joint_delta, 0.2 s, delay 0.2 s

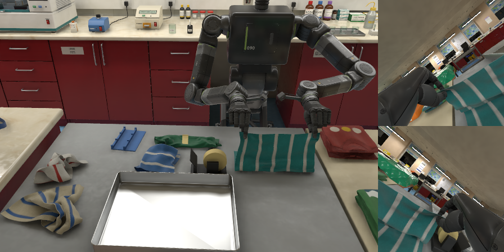R joints 30 14 -31 101 156 50 -135, 625 -115 923, 69 0 -72, 72 0 69, 0, tips 15 42 123, 17 55 124, 6 45 63, -10 43 56, -22 42 51. L joints 60 37 -76 104 -17 -64 86, 619 127 929, 69 0 -72, -72 0 -69, 0, tips 17 -40 124, 17 -54 124, 7 -45 63, -10 -43 56, -22 -42 51. Torso joints 276. Base. Camera 1579 -262 1520, -86 -4 -51, -5 100 0

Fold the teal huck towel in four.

R472503498510477489516500t501509496i501490496m500500500r500500500l501500500 L475503496510471493514500t500489496i502510496m500500500r500501499l500500500 B500500500
